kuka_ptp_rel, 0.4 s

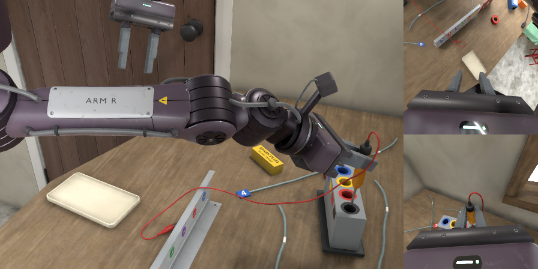R joints 67 24 -54 44 -25 -12 58, 862 -201 188, 86 25 -45, 28 -96 1, 17. L joints 112 25 -99 98 -59 30 113, 461 -56 267, -9 -47 -88, -86 -41 30, 40. Torso joints 766. Base. Camera 669 -773 578, -10 84 -53, 99 12 0

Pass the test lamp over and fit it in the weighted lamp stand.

R: PTP_REL {A1 -1.92, A2 -1.28, A3 -0.41, A4 -2.64, A5 2.70, A6 2.16, A7 -1.64}
R: GRIP(0.0)
